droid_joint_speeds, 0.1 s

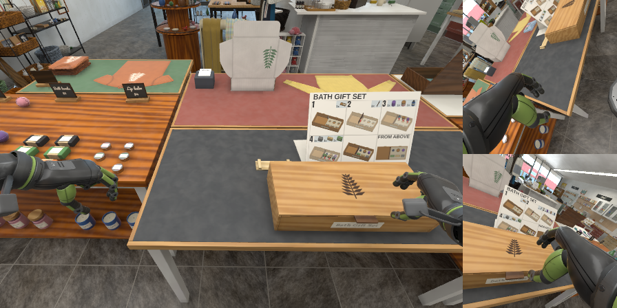R joints 8 112 -38 143 4 -54 126, 391 -386 229, 43 0 -90, 82 -43 39, 60, tips 15 9 124, 23 84 126, 6 84 126, -10 40 66, -22 39 60. L joints 45 89 -44 123 97 -54 -13, 385 304 228, 1 -1 -100, -71 70 -1, 41, tips 15 -19 124, 24 -75 126, 7 -74 125, -10 -40 66, -21 -39 60. Torso joints 463. Base. Head 0 43. Camera 104 0 638, 73 0 -68, 0 -100 0

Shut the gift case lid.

done
